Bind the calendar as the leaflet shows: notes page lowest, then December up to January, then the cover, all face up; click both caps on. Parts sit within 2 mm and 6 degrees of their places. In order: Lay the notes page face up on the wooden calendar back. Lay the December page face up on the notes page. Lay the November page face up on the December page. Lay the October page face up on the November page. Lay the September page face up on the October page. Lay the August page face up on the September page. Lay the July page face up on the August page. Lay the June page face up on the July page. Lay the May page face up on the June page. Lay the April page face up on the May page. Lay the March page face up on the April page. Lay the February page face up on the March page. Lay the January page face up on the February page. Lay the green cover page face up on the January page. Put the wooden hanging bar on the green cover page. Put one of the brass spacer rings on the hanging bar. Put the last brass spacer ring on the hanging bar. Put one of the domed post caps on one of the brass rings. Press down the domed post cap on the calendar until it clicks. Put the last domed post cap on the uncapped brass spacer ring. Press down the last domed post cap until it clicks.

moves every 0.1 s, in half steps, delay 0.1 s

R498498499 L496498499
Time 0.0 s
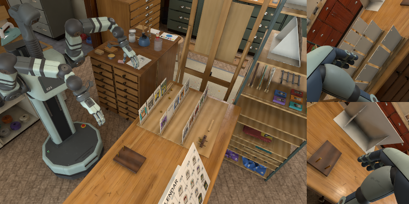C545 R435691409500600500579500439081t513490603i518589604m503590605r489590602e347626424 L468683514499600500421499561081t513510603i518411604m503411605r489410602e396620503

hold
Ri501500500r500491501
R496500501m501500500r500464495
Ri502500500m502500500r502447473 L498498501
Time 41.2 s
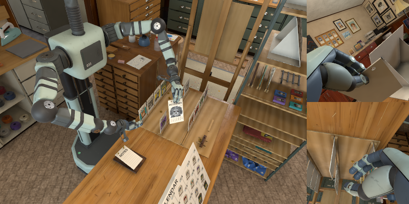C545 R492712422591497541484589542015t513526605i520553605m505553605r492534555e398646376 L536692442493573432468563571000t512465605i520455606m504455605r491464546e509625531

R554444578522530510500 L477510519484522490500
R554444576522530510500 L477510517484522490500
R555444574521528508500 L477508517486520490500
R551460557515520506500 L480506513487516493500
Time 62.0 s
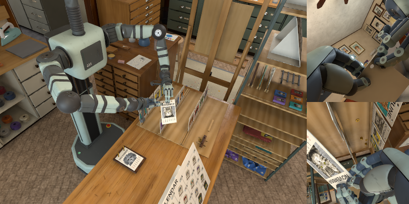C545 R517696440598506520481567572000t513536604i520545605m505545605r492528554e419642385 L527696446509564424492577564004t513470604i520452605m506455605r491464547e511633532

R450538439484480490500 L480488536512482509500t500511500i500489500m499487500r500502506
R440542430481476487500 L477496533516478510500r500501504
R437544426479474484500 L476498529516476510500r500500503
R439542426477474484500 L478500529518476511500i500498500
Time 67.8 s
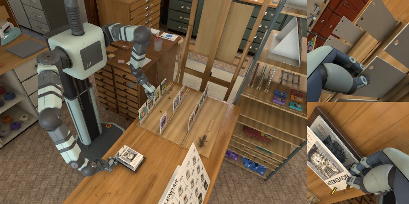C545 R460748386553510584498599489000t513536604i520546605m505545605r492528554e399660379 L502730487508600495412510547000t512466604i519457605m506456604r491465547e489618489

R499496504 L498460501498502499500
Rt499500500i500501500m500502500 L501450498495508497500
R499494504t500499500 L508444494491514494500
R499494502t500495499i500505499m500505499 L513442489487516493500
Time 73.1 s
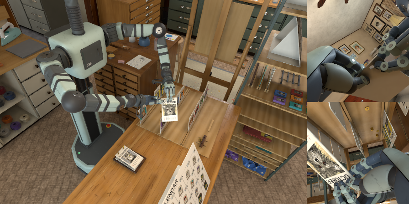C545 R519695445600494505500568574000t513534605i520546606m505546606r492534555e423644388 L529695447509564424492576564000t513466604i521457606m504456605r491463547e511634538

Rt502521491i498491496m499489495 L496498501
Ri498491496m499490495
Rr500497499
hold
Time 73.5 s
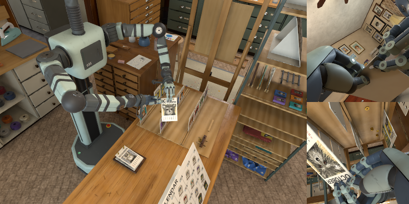C545 R519695445600494506500568574000t513536604i520545605m505545606r492534552e423644388 L529695448509564424492576564000t513466604i521457606m504456605r491463547e511634538

Lt502485494i496511495m501505497
Rr500498501
hold
Rr500498501
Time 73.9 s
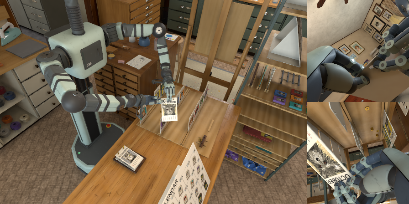C545 R519695445600494506500568574000t513536604i520545605m505545606r492530553e423644388 L529695448509564424492576564000t513466604i519457606m506456605r491463547e511634538

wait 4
R495502497 L496500499t501492498i499505498m499502499
R493504494 L493502496t499500500i500501500m500501500
R490504491 L492504492t500501500i500499500m500499500
R490502491 L490504491
R490504491 L489504493t500501499i500498500m500499499
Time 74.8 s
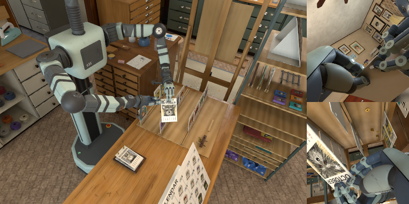C545 R519696444600494506500568573000t513536604i520545605m505545606r492529553e422644387 L528696447509565424492576564000t513468605i520456606m506455605r491463547e511635537

R488506489 L491502496i500495501m500498500
R488510484499500498500 L492492506500498500500t500504499i500493499m500495500
R483516477497498497500 L497482520501496502500t500508500i500491497m500492500r500501504
R469526459491490496500 L509482521507490504500t500511500i500485498m500490500
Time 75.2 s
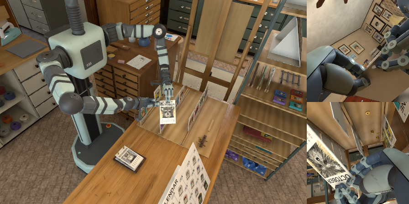C545 R517697442600494506500568573000t513536604i520545605m505545606r492529553e420645386 L527696446509565424491576564004t513470604i519454607m506453605r491463547e511635537

R456536441483480494500 L519488515513484507500t500512501i501486500m500488501r500501504
R447538432479476492500 L523492506514480510500r500501504
R446538430475474491500 L527498501514480510500t500504500r500501504
R445536432475474491500 L527500501516480510500t500501500r500501503
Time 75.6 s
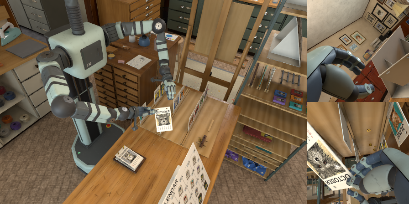C545 R509704431598491518495576565000t513536604i520545605m505545605r492529553e413646382 L531694450513570430481571568031t513482605i520439605m506440605r491465552e510628540

R447536432475474491500 L529500501516478510500r500501502
R447536434477474492500 L527500501516478510500
R447534434478474490500 L527500501516478510500
R447534434476474490500 L527500501516478510500
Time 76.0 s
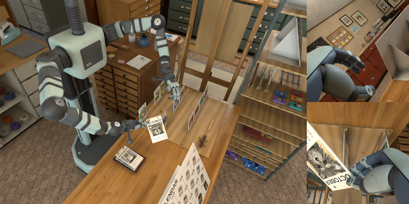C545 R498713417592490538489586549000t513536604i520545605m505545605r492529553e405645378 L537695450517579441465561571033t513484604i520438605m506438605r491466555e509622539

R447536434475474491500 L529500501516480508500
R449536435475474491500 L529500501516480508500
R449536435477474492500 L529502501516478510500
R449534435477474492500 L531508502514478510500
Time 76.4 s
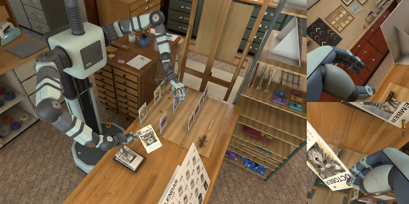C545 R487720403582493556487594531000t513536604i520545605m505545605r492529553e402646377 L544695450519587454450549571033t513484604i520438605m506438605r491466555e507615536

R448534437475474491500 L532516502514478510500
R448534437475474491500 L535524501516478510500
R450534437478476490500 L535528501516478510500
R448534437478474490500 L536530503516478510500
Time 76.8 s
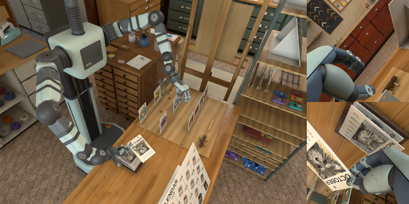C545 R476728390570499572489599511000t513536604i520545605m505545605r492529553e401649377 L551699451519592467435537567033t513484604i520438605m506438605r491466555e506613529

R448534437475474491500 L534532503516478510500
R453536442477476492500 L537532501516480508500
R457542450479478492500 L537532501516480508500
R473540470487486495500 L537532501516478510500
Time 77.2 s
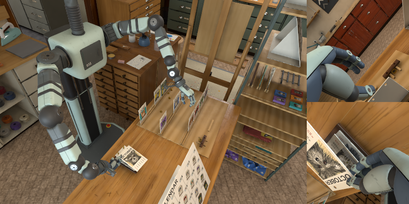C545 R465737376555508583495600493000t513536604i520545605m505545605r492529553e401658379 L559706451516597481423524559033t513484604i520438605m506438605r491466555e506617520

R488530491 L534534503514480510500
R496516501 L528540503513482507500
L522546504509486504500
L512540503
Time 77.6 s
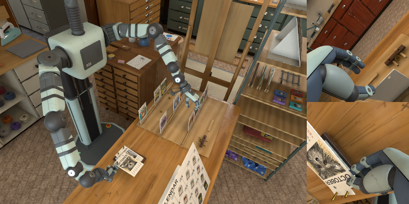C545 R461744372550512586498599487000t513536604i520545605m505545605r492529553e401668382 L566715452510599493414512549033t513484604i520438605m506438605r491466555e505625511

L503530503
L499516504500500500500
hold
hold
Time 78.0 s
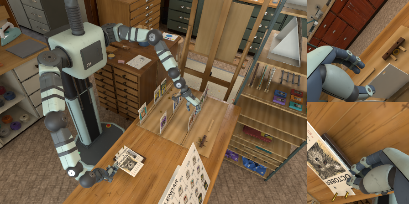C545 R461744372550512586498599487000t513536604i520545605m505545605r492529553e401668382 L568722452509599496412510547033t513484604i520438605m506438605r491466555e505631508

hold
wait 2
R500496508 L499498504
R502494509
hold
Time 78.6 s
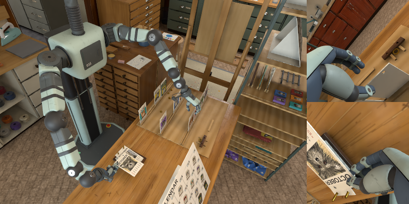C545 R461744372550512586498599487000t513536604i520545605m505545605r492529553e401668382 L568722452509599496412510547033t513484604i520438605m506438605r491466555e505631508

L499498504
hold
Lt500499500m500501500
R499496512 L499506502t500496500i500503500m500504500
R498492524499498502500 L500516500500502500500t500495500i500504500m500506500
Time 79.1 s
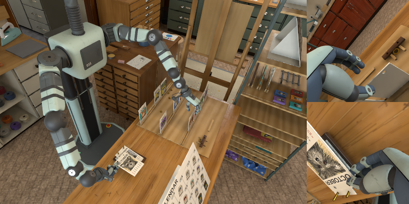C545 R462744372550512586498599487000t513536604i520545605m505545605r492529553e401667382 L568722452509599496412510547032t513483604i520438605m506439605r491466555e505631508

R497488534 L500528500501502502500t500495500i500504500m500506500
R497486543498498501500 L502532501t500496500i500504500m500506500
R496488547 L502530501t500496500i500504500m500506500
R496494547500498500500 L499522502t500496500i500504500m500506500
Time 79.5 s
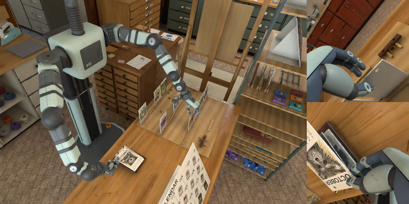C545 R461742379549513586497599486000t513536604i520545605m505545605r492529553e401659379 L568728451508600496412509547020t513477605i520443605m506446606r491466555e505636506

R494500540 L499512502t500496500i500504500m500506500
R494500530 Lt500496500i500504500m500506500
R495500517 Lt500495500i500504500m500506500
R498502508 Lt500495500i500505500m500506499
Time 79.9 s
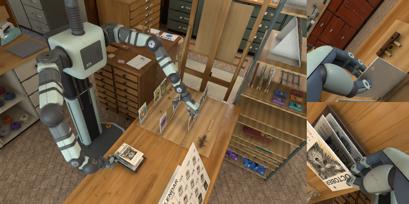C545 R460742386549513586498599487000t513536604i520545605m505545605r492529553e403654379 L569730451508600496412509547009t513473605i520448605m506454606r491466555e505639505

R499504504 Lt500495500i500505500
R499502504 Lt500495500i500505500
R499502504 Lt500500499i500505500m499501500
R497504503 Li500505500
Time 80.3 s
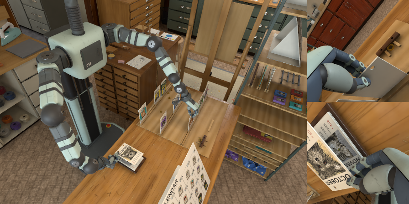C545 R460743387549513586498599487000t513536604i520545605m505545605r492529553e403654379 L569730451508600496412509547001t513469605i520454605m506457606r491466555e505639505

R498508501 L497500503t500494498i499501499m499504498
R499510502 Lt501487496i499503498m500506497r500500498
R499512504 Lt502482494i498504497m499508496
R499512504 Li499505497r500500497
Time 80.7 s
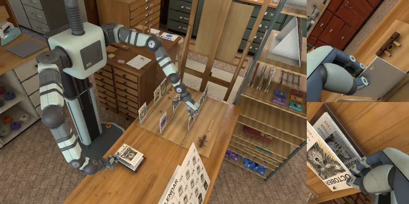C545 R460745387549513586497599487000t513536604i520545605m505545605r492529553e403657379 L569730451508600496412509547000t513467604i520457605m506457606r491466554e505639505

R499512504 Lm499509495
R499510504 Li499505498r500500498
R499506502 Lr500500498
hold
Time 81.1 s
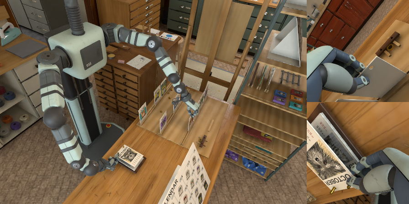C545 R460748387549513586498599487000t513536604i520545605m505545605r492529553e403660380 L569730451508600496412509547000t513467604i520456604m504457606r491466552e505639505

Lt501486495r500500498
hold
Rt502518492 Lr500499498
Rt501509497i499496499m500496498 L497490503
Rt500499500i500501500m500500501 L497478503
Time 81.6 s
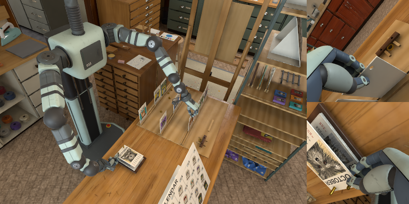C545 R460748387549513586497599487000t513536604i520545605m505545605r492529553e403660380 L569730451508600496412509547000t512467604i519457604m504457606r491466549e505639505

Rm500501500 L497458505m500510494r500499499
L492442506
R499496504t500500499i500500499m500501499 L487426509e501444521
R499494504t500499500i500501500m500502500 L485416511t500485494m497508495r500499499
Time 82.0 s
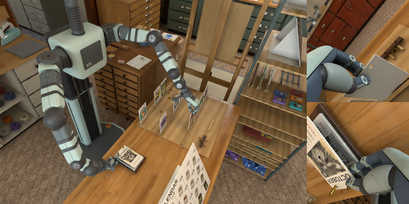C545 R460748387549513586498599487000t513534605i521547605m505546606r492529553e403660380 L568721452508600496412509547000t513467604i519456604m507458605r491465548e505632507

R498494501t500494500i500505500m500506500r500501500 L484410512
R499492498t500492500i500508500m500506500r500503501 L485408511
R498492491t500494500i499507500r500503502 L482410512
R498492485i499503500r500503502 L482410512
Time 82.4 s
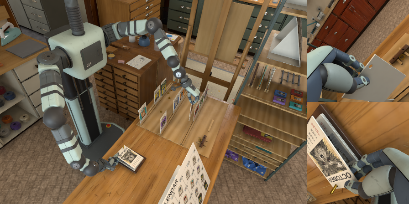C545 R460747386549513586498599487012t513528604i521553605m505552606r492531554e403660380 L565702453509600496412510547000t512467604i519456605m502458605r491464547e503617513

R496488476 L479424509497506497500m502509495
R495482470i500498500r500502501 L474444506491512494500
R509472490503506503500i500498500 L470472505487518493500
R528460528511516507500i500498500 L469492500484522490500
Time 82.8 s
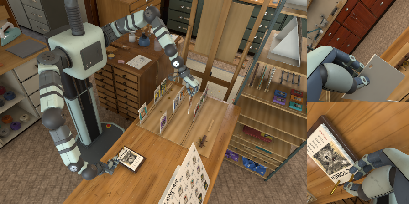C545 R460745380549513586497599487015t513526604i520554605m505553606r492533555e402661380 L560688454511599491416514552000t512467604i519456605m502459605r491464547e500605520

R541454558516524508500 L469506500482524489500
R546450570520526509500m501500500 L469508500480524489500
R548448570520528509500e511452497 L467508500482524489500
R548448568520528509500e513456499 L468508498482524489500
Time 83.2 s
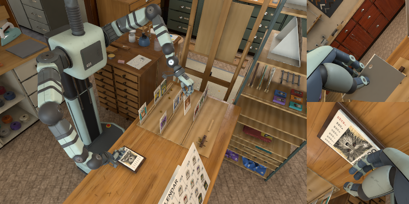C545 R469735391562506578490599501014t513526604i520553605m505553606r492534556e402651378 L554689453517596476427528563000t512467604i519456605m502459605r491464547e502605529

R548448570520528509500 L468508498482524489500
R546448570520528509500 L469508498482524489500t500486495m502509495e518534534
R546450568521526508500 L468510498482524489500
R548448568521526508500 L468508498481524487500
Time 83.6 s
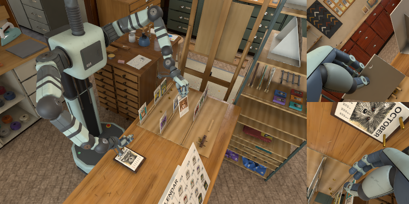C545 R480724405577500563485597519014t513526604i520553605m506553606r492534556e404642378 L547690451519590461442542570000t512467604i519456605m503459605r491464547e504610537

R548448568520528509500 L469508498481522487500
R546448570520528509500 L469508498482522489500
R546448570520528509500 L468508498482524489500t499485494i499506497
R546450568520528509500 L468508496482524489500
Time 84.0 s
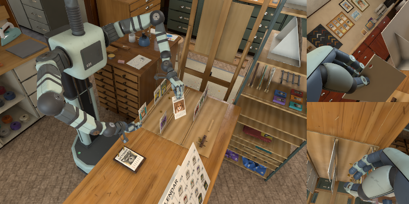C545 R491713420589497546484592537014t513526604i520553605m506553606r492534556e406638378 L541692450519582447458556572000t512467604i519456605m503459605r491464547e507618542

R548448568520526509500 L470508496483524487500
R548446568520526509500 L470508496483524487500
R548448568520528509500 L470508496482524489500
R550448571521528508500 L468508496480524489500
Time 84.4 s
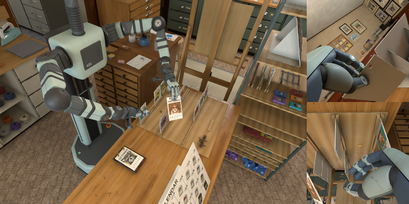C545 R502702433596498527487584553014t513526604i520553605m506553606r492534556e412635381 L534694449515573434477568570000t512467604i520456604m503458605r491464547e510626542

R549456558517522506500 L472506497484522490500
R546470539511514505500 L476506498487518493500
R532484519506508502500 L484502498491510496500
R513496507 L490500497497504497500
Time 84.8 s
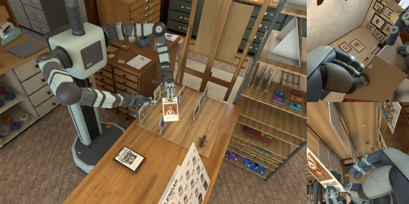C545 R512694444599500513491577563014t513526604i520553605m506553606r492534556e421632387 L529695448510565425491576564000t512467604i520456604m503458605r491464547e511634541

hold
R494498498500500500500
hold
hold
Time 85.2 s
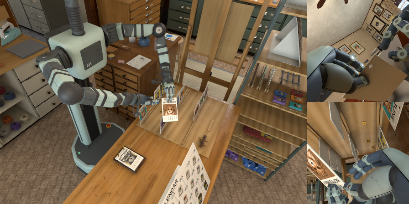C545 R513694444599500512492577564014t513526604i520553605m506553606r492534556e423632388 L529695448510564424492576564000t512467604i520456604m503458605r491464547e511635541

hold
R498500499
R497502497
R495502497 L496498499
hold
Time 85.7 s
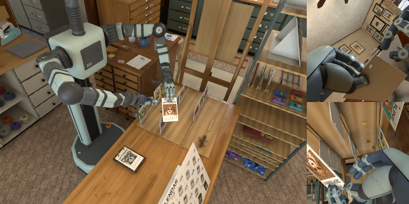C545 R513695444599500512492577564014t513526604i520553605m506553606r492534556e422632388 L529695448510564424492576564000t512467604i520456604m503458605r491464547e511635541

hold
R498498499 L498498499
hold
R503494497501496504500
R510490494503490511500
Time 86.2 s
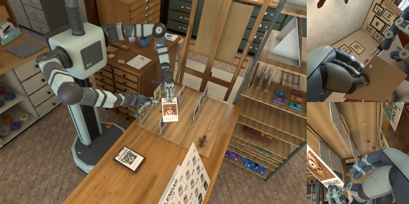C545 R513695443599501513491577564014t513526604i520553605m506553606r492534556e422632388 L529695447510564424492576564000t512467604i520456604m503458605r491464547e511635540

R518488496503488511500
R523490498501490511500
R522494502502492507500
R518498503501496502500 Lt498485494i498507498m501509495
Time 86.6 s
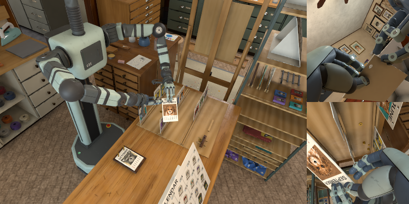C545 R518693443598508520481574564014t513526604i520553605m506553606r492534556e424630390 L529695447510564424492576564000t512467604i520456604m503458605r491464547e511635540

R510500503
hold
hold
hold
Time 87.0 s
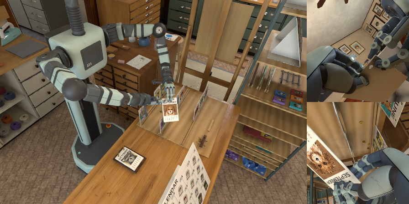C545 R520693444597508522479574564014t513526604i520553605m506553606r492534556e426630391 L529695447510564424492576564000t511467604i519456605m503458605r491464547e511635540

hold
Rt500501500i500499500m500498500
Rt500504500i500496500m500495500
Rt500505500i500495500m500494500
Ri500495500m500494500
Rt500504500i500495500m500499499
Rt500504500i500494500
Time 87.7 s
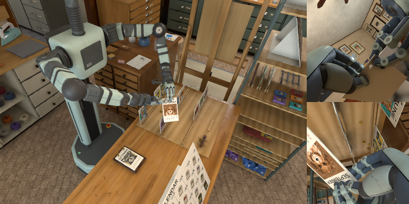C545 R520693443597508521479574564005t513530604i520548606m506548606r492534556e426630391 L529695447510564424492577564000t511467604i519456605m503458605r491464547e511635540

Rt500504500i500498500
Rt500505500i500500499
Rt500505498i499495498m499497499r500500499
Rt501511495i498490496m499493497r500500497
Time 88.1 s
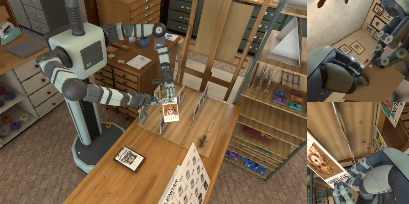C545 R520693443597508521479574564001t513534605i520547606m506548605r492534556e426630391 L529695447510564424492577564000t511467604i519456605m503459605r491464547e511635540

Rt502517492i497486495m499490496
Rt502517492i497488495m499492496
Rr500500498
Rr500500498
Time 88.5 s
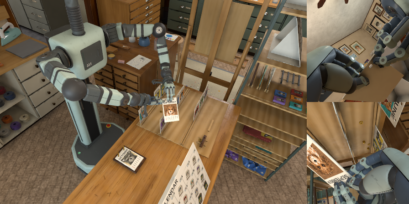C545 R520693443597508521479574564000t513535604i521544605m505545604r492534553e426630391 L529695447510564424492577564000t511467604i519456605m503459605r491464547e511635540

Rr500500498
hold
Rr500500498
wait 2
Rr500501498 Li498508496m501508495
hold
R496496499
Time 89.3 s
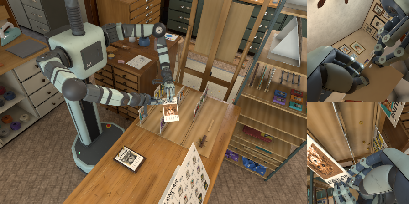C545 R520693443597508521479574564000t513535604i521544605m504545604r492534549e426630391 L529695447510564424492577564000t511467604i519456605m504459605r491464547e511635540

Lm500507496
Rr500501499
hold
Lm499506497
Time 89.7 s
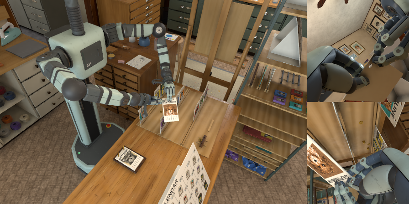C545 R520693443597508521479574564000t513535604i521544605m504545604r492536547e426630391 L529695447510564424492577564000t512467604i518456605m506458605r491464547e511635540

Ri497491496r500498501
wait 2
Rr500498501
hold
Lt498486494i499508497m500507496
hold
